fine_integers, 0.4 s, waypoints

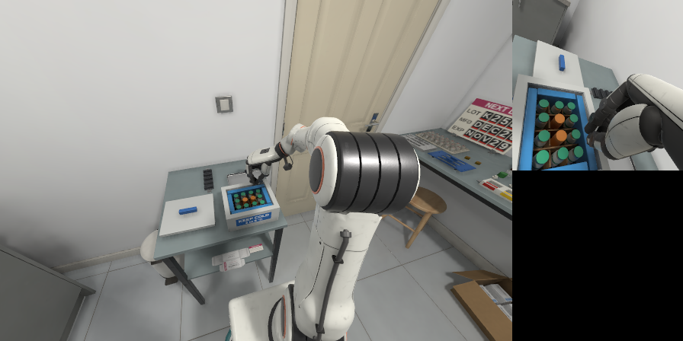R 572 -13 156, 5 10 -99, 54 84 11, 0, tips 21 59 176, 33 73 178, 9 74 178, -14 59 86, -31 58 78. Base. Camera 23 134 710, 73 -20 -65, -26 -97 0
57199,-1269,15564,8793,29906,1695,0,2109,5885,17633,3349,7279,17761,905,7358,17762,-1449,5865,8586,-3076,5755,7779,0,0,0

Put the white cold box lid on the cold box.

57247,-316,17039,8775,29893,1652,777,2110,4787,17633,3458,8498,17874,905,8558,17763,-1449,5665,8986,-2976,5555,8179,10,38,-1
